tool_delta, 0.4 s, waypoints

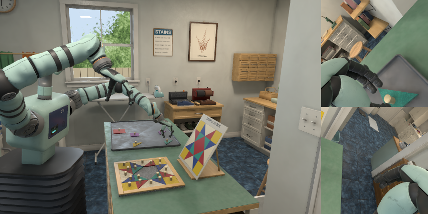R -142 160 776, 0 100 0, 91 0 -41, 81, tips 13 -10 103, 18 89 104, 3 90 105. L 48 506 1358, 0 100 0, -96 0 -28, 27, tips 13 -20 104, 20 -59 105, 5 -59 105. Base. Camera 1447, 0 23 97, 100 -1 0

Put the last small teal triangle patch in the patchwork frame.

R500500500500500499500t500500500 L500500524500500501488t500494500i500508500m500508500 B500500500
